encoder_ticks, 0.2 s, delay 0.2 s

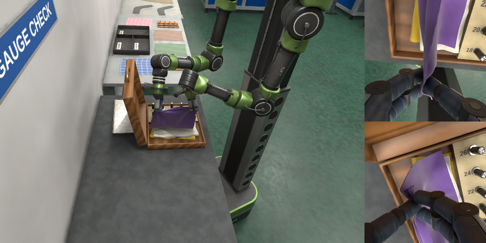R joints -10 0 110 28 -82 135, 483 -102 200, -1 -1 -100, -54 -84 2, 0, tips 0 -16 143, 12 -4 145, -12 -4 145. L joints -32 0 109 45 -106 121, 320 -29 206, -23 8 -97, -35 -94 1, 0, tips 0 5 146, 12 -4 147, -12 -7 148. Torso joints 841. Base. Camera 897 823 1015, -39 -64 -66, -88 46 7
1939,2044,3296,2372,1115,3586,0,0,-16,143,12,-4,145,-12,-4,145,1679,2047,3287,2558,837,3428,0,0,5,146,12,-4,147,-12,-7,148,841,0,0,2048

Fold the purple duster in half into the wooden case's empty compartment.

1920,2050,3258,2365,1152,3588,0,0,-1,137,12,-16,138,-12,-16,138,1696,2038,3265,2553,847,3394,1,0,-18,133,12,13,138,-12,13,138,841,0,0,2048
